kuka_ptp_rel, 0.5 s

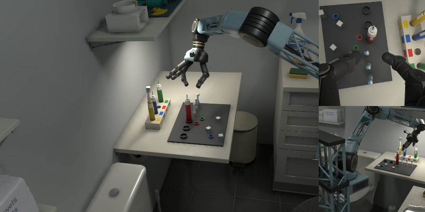R joints -28 54 -60 82 69 92 -50, 810 59 1030, -4 50 -87, 98 17 5, 40, tips 0 -33 176, 30 125 157, 0 31 179, -30 122 159. Torso joints 470. Base. Camera 35 1268 1800, 55 -65 -52, -81 -58 -12

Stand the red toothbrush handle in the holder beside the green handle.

PTP_REL {A1 -10.74, A2 -1.04, A3 -5.68, A4 9.94, A5 3.54, A6 -11.94, A7 14.48}
GRIP(40.4)
SET_index({index_x 0.0, index_y -1.1, index_z 0.6})
SET_torso({t1 0.8})
